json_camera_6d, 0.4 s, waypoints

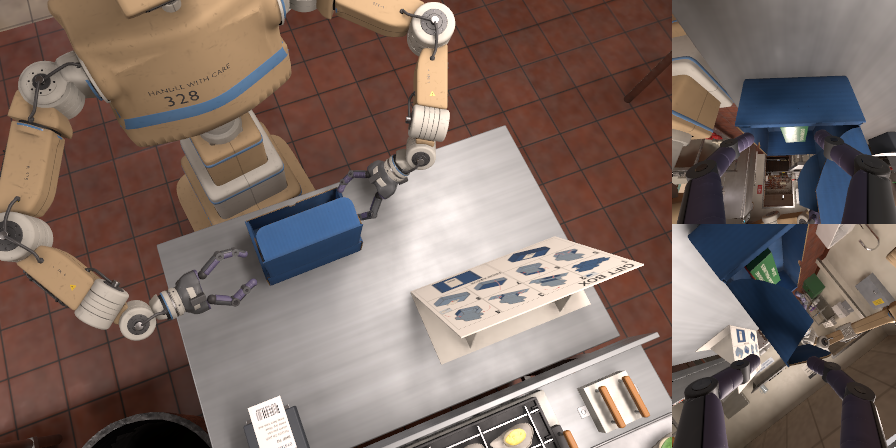R -193 97 1062, 84 -38 39, -23 -89 -38, 54, tips 0 -36 146, 0 35 147. L 33 -52 1241, -66 48 58, 38 88 -28, 70, tips 0 44 146, 0 -43 147. Base. Camera 2081, 1 -32 -95
{"right": {"position": [-0.193, 0.097, 1.062], "rotation": [-0.500, -0.230, 0.835, -0.229, -0.895, -0.384], "gripper": 0.054, "thumb": [0.000, -0.036, 0.146], "index": [0.000, 0.035, 0.147]}, "left": {"position": [0.033, -0.052, 1.241], "rotation": [0.643, -0.033, 0.765, 0.383, 0.879, -0.284], "gripper": 0.070, "thumb": [0.000, 0.044, 0.146], "index": [0.000, -0.043, 0.147]}, "base": [0.000, 0.000, 0.000]}

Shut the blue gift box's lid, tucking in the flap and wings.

{"right": {"position": [-0.188, 0.095, 1.044], "rotation": [-0.446, -0.464, 0.765, -0.210, -0.777, -0.593], "gripper": 0.053, "thumb": [0.000, -0.036, 0.146], "index": [0.000, 0.035, 0.147]}, "left": {"position": [0.033, -0.052, 1.241], "rotation": [0.643, -0.033, 0.765, 0.383, 0.879, -0.284], "gripper": 0.070, "thumb": [0.000, 0.043, 0.146], "index": [0.000, -0.042, 0.146]}, "base": [0.000, 0.000, 0.000]}
